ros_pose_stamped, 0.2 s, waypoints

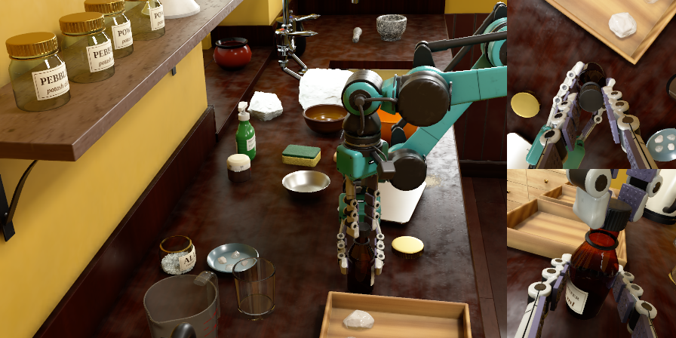R 509 151 61, -9 94 -34, 100 9 0, 49. L 509 149 151, 0 0 -100, 69 72 0, 29. Camera 449 1218 789, 21 -87 -44, -98 -21 -6
right_pose: {position: {x: 0.5091, y: 0.1509, z: 0.0614}, orientation: {x: -0.552, y: -0.605, z: -0.386, w: 0.426}}
right_gripper: {position: 0.0494}
left_pose: {position: {x: 0.5095, y: 0.1490, z: 0.1510}, orientation: {x: -0.375, y: -0.927, z: 0.000, w: 0.003}}
left_gripper: {position: 0.0293}

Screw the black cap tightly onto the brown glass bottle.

right_pose: {position: {x: 0.5089, y: 0.1513, z: 0.0620}, orientation: {x: -0.553, y: -0.605, z: -0.385, w: 0.424}}
right_gripper: {position: 0.0404}
left_pose: {position: {x: 0.5097, y: 0.1474, z: 0.1484}, orientation: {x: -0.375, y: -0.927, z: 0.000, w: 0.001}}
left_gripper: {position: 0.0192}
